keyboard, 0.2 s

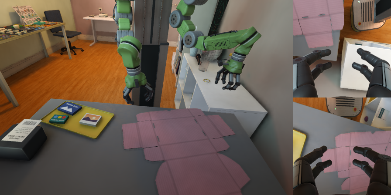R -10 417 577, 18 98 4, 96 -18 20, 64, tips 18 -46 146, 18 34 136, -18 34 136, -18 -35 136. L 441 378 687, -9 100 -2, -5 1 100, 63, tips 18 45 146, 18 -34 135, -18 -34 135, -18 34 135. Base. Camera 541, 3 57 82, 100 -6 0

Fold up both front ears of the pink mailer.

R> a1 x10 thumb 0 6 -8 L> a21 f9 s8 k2 e18 x10 thumb 0 -6 -7 index 0 1 -1 middle 0 1 -1 ring 0 -1 -1
